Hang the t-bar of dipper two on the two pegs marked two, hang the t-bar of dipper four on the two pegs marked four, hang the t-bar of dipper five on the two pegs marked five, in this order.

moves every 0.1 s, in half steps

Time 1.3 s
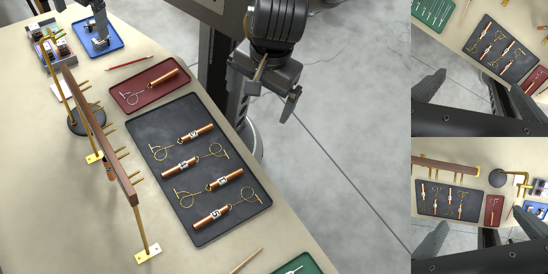C559 R444654408500600500419500558110e418588466 L532660365500600500419500559110e592587387

hold
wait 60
B499500500
B490500500
B475500500
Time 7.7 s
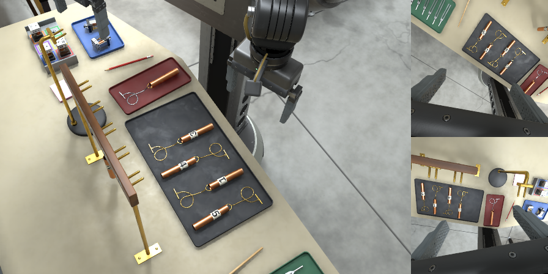C559 R444655409500600501419500558110e419587467 L533661366500600500419500559110e593587388

B461500499
B453500499
B453500500
B461500500
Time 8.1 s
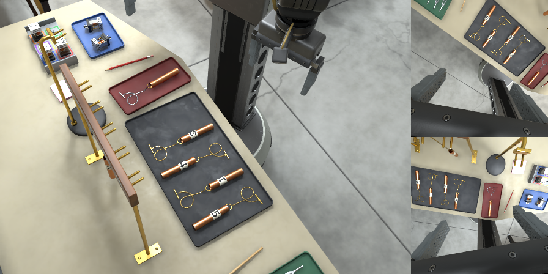C559 R457653427500600500419500559110e430587481 L546660384500600499419500559110e603587403

B477500500
hold
hold
hold
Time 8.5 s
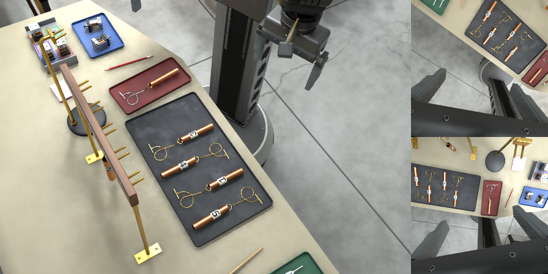C559 R458655428500600500419500559110e433587486 L546661384500600500419500559110e607587408

hold
hold
hold
hold
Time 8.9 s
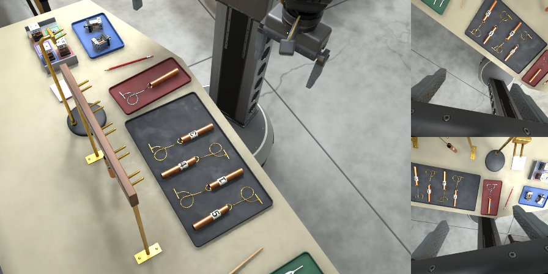C559 R459654430500600500419500559110e433587486 L547660386500600500419500559110e607587408

hold
hold
hold
hold
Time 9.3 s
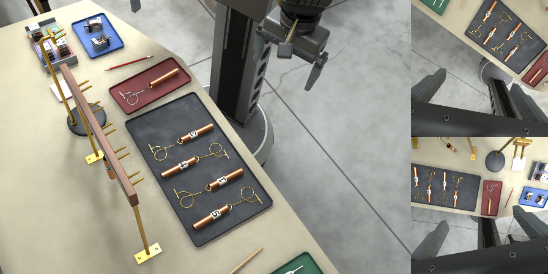C559 R458654428500600500419500559110e433588486 L547661385500600500419500559110e606587407

hold
hold
hold
hold
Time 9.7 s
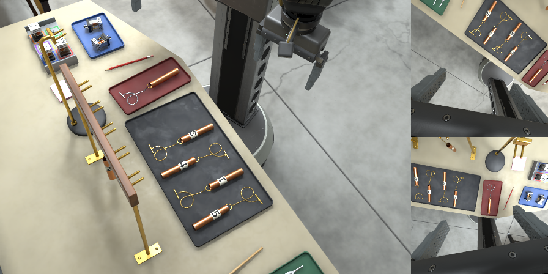C559 R458654429500600500419500559110e433587486 L547660385500600500419500559110e607587408

Le497488514
Le494474530
Le489466540
L499498503e488466541
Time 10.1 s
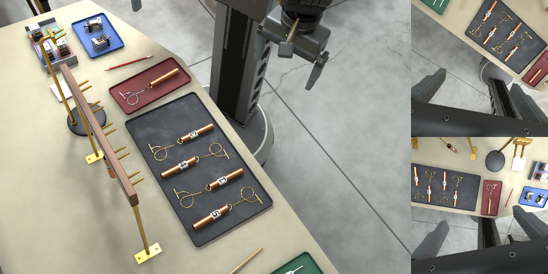C559 R458654429500600500419500559110e433587486 L547660385500600500419500559110e605583412

L500502496499500503460e500482528
L505506485497500510460e526508505
L514514469493500520460e560538484
L520520452490500529460
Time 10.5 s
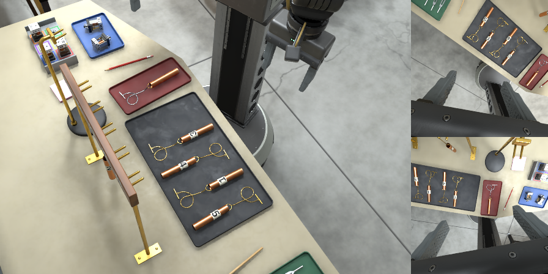C559 R458654429500600500419500559110e433588486 L548662381492600497419495559070e609584414

L525526441488498537472
L524528438485498540500
L518530440485498540500
L509530443485500540500
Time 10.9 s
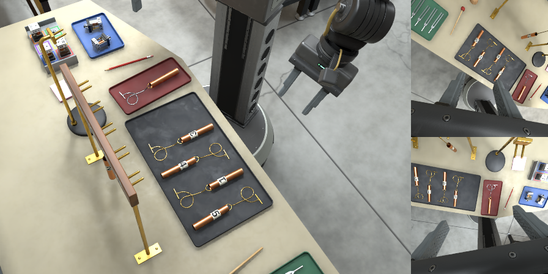C559 R459654429500600500419500559110e433588486 L552668369466593488422479559049e629600410

L501530446485500540500
L496532448483498540500
L489532453486498542500
L480532458486498542500
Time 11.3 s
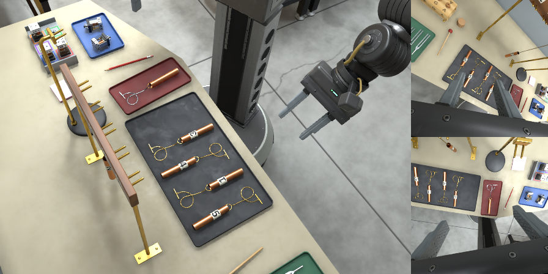C559 R458654429500600500419500559110e433588486 L551674360442579480430464562049e643625406

L469530463485498540500
L460532468485498540500
L449528472486498542500
L440528476486498542500
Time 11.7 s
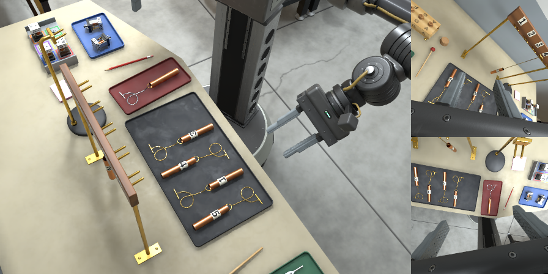C559 R458654429500600500419500559110e433588486 L544679354425561473439454565049e647656402

L424526479486498542500
L403524487488498541500
L385518494488498541500
L374512505488498541500
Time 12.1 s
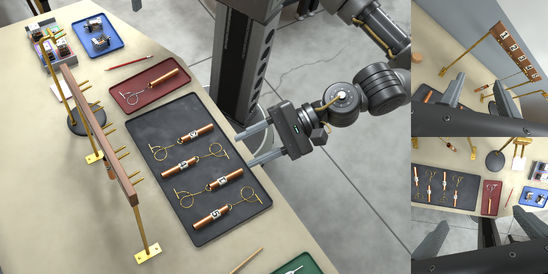C559 R459654429500600500419500559110e433587486 L524684351411532468455443569049e640680399

R498500501 L371508514489498538500
L375504525492500531500
L378498535491500522500
L384492543491502516500
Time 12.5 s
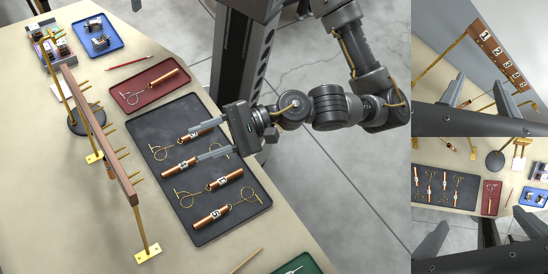C559 R458654429500600500419500559110e433587486 L500685356407513466466440572049e619705395

L384492550493502515500
L387492553495502515500
L389496558491502510500
L394496565485500501500
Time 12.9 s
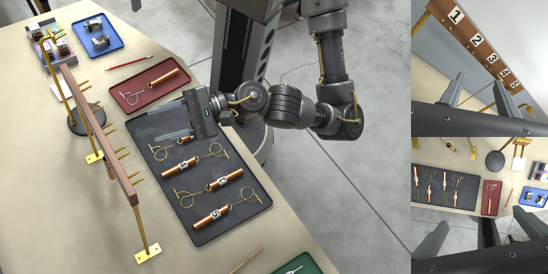C559 R458654429500600500419500559110e433587486 L477684366406504467471442576049e596719395

L396496571480500493500
L400498576476500488500
L417498563472498483500
L448496537470492481500
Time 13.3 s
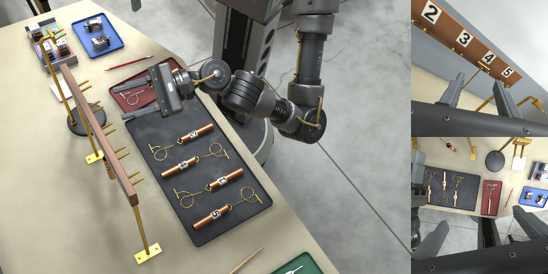C559 R458654429500600500419500559110e433587486 L460683379406506465466458584049e574725398

L475492514466488478500
L492496501466488478500
L499494496466486478500
L499494492467486480500
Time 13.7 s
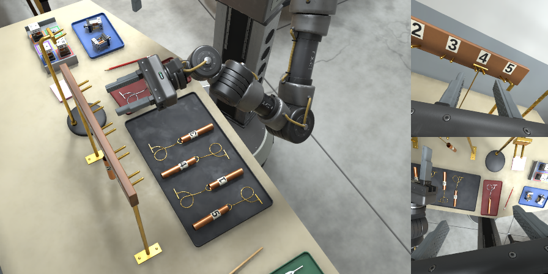C559 R458654429500600500419500559110e433587486 L458682380410510457456480587049e566725398

L500494494470488481500
L500496494477490485500
L502496495486494492500
hold
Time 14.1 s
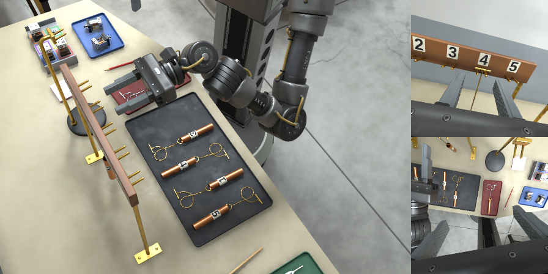C559 R458654429500600500419500559110e433587486 L458681378415511449449500586049e561727401

hold
L500498500500500500500
hold
hold
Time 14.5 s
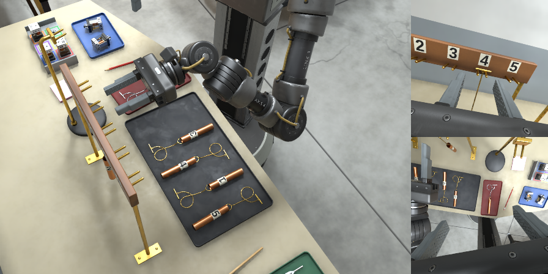C559 R458654429500600500419500559110e433587486 L458681378415511449449500586049e561727401

L483504496
L467508491500498500500
L454510485
L453506483
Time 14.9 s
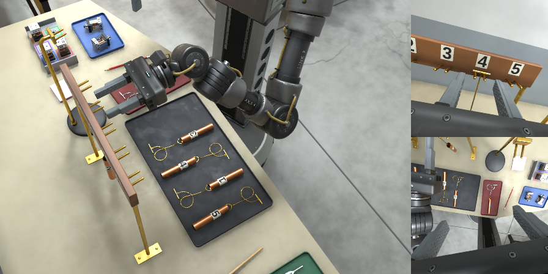C559 R458654429500600500419500559110e433587486 L451682376415511448448500585049e556728404

L464502484
L479500489
L489500493
L494500496
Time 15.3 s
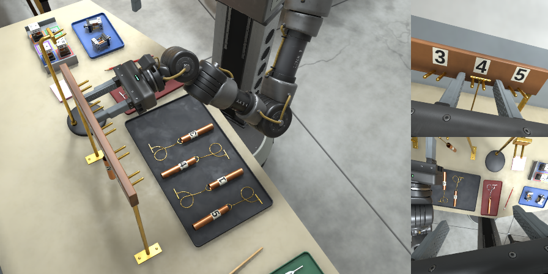C559 R458654429500600500419500559110e433587486 L447683374415511448448500585049e552727405

hold
hold
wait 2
L497500499500500500478
hold
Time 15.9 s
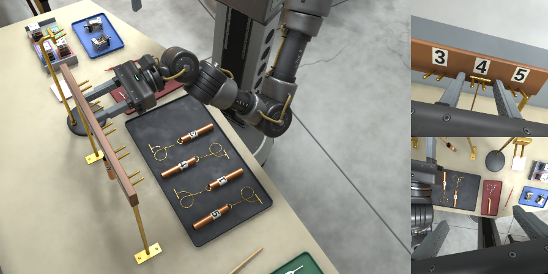C559 R458654429500600500419500559110e433587486 L447683374415511448448500586049e552727405

hold
L499500496500498500500
hold
hold
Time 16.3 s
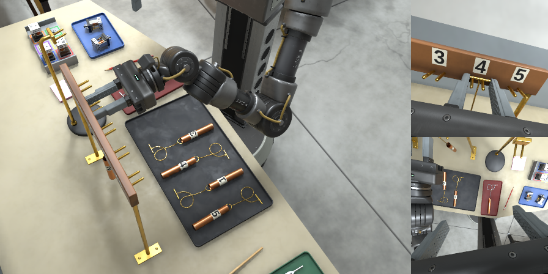C559 R458654429500600500419500559110e433587486 L447683374415511448448500585034e552727405

hold
L497500499500500500490
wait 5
L508494505501500497500
L519486512502500495500
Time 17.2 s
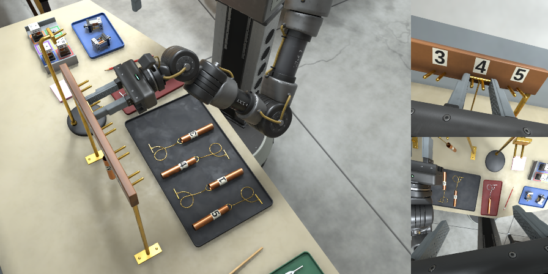C559 R458654429500600500419500559110e433587486 L448682375415512448448500585034e552727404

L528484517504500494500
L528486517504500494500
L526488518505500492500
L525492516505500492500
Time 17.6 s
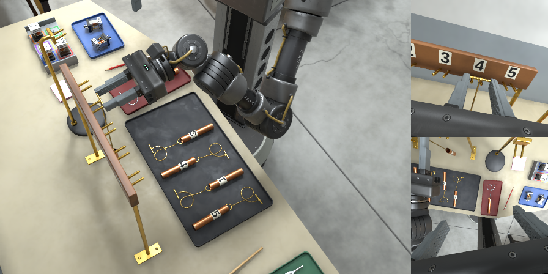C559 R458654429500600500419500559110e433587486 L453679378416516449448500585034e552724402

L530496501504500492500
L535502485505500492500e505442440
L536502465505500492500e540424423
L537502450505500492500e564422420
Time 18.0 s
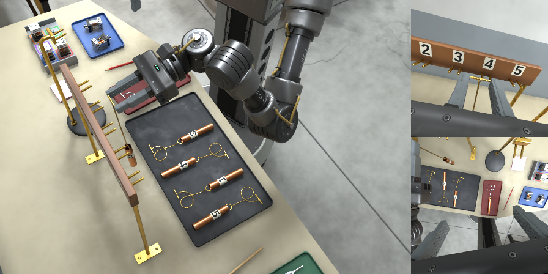C559 R458654429500600500419500559110e433587486 L460679375417522449448500585034e552714392

L535504444505500492500e565438439
L535502444505500492500e555456458
L531500446506500493500e556458466
L530498444504500494500e557460470
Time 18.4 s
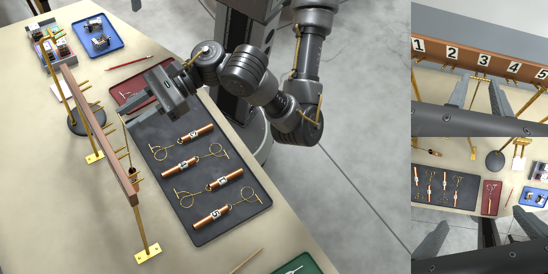C559 R458654429500600500419500559110e433587486 L466679364418528450448500585034e564704382

L530498442504500494500
L528500445504500492500
L523498449504500492500
L517498460504500494500
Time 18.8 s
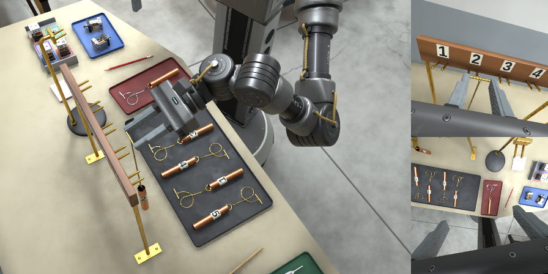C559 R458654429500600500419500559110e433588486 L471679353420533451448500585034e572698379

L509498478
hold
L500500500
hold
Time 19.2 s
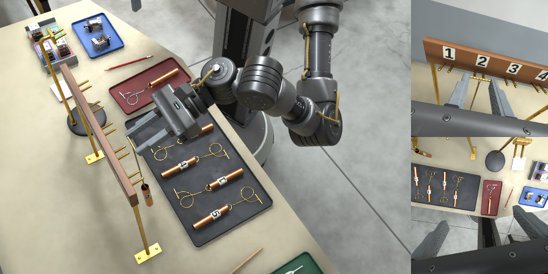C559 R458654429500600500419500559110e433588486 L472679351420534451448500585034e573697378

hold
hold
hold
hold
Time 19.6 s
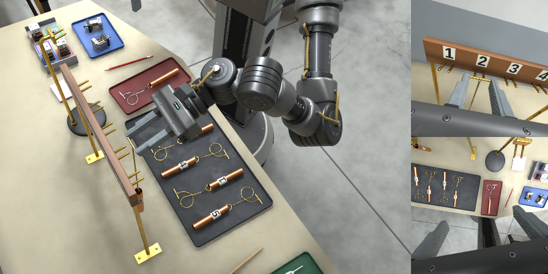C559 R458654429500600500419500559110e433588486 L472679351420534451448500585034e573697378

hold
hold
hold
hold
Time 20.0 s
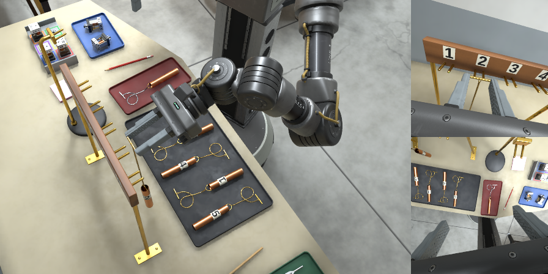C559 R458654429500600500419500559110e433588486 L472679351420534451448500585034e573697378

hold
hold
hold
hold
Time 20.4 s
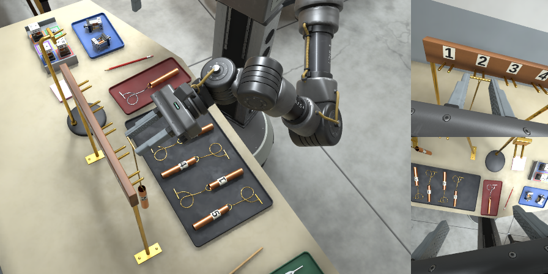C559 R458654429500600500419500559110e433588486 L472679351420534451448500585034e573697378

hold
hold
hold
hold
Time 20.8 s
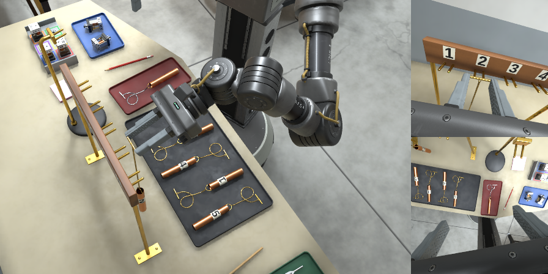C559 R458654429500600500419500559110e433588486 L472679351420534451448500585034e573697378

hold
hold
hold
hold
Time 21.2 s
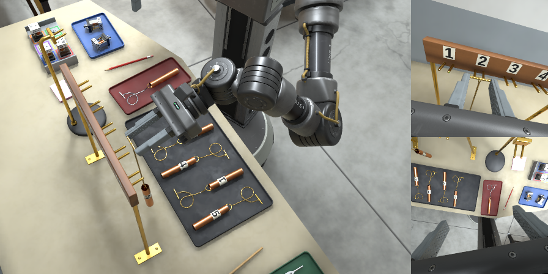C559 R458654429500600500419500559110e433588486 L472679351420534451448500585034e573697378

hold
hold
hold
hold
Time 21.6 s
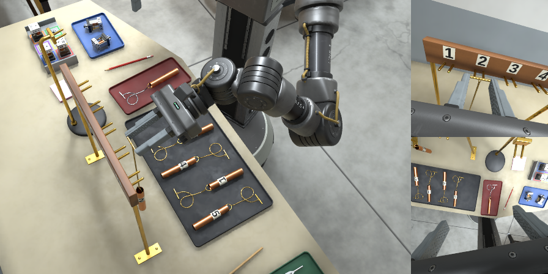C559 R458654429500600500419500559110e433588486 L472679351420534451448500585034e573697378

hold
hold
L492500496
L486502490499500498500
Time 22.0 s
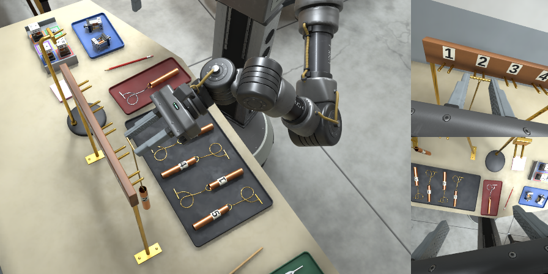C559 R458654429500600500419500559110e433588486 L472679351420534451448499585034e573698378

L481504488
L481504488
L481508490
L484510491
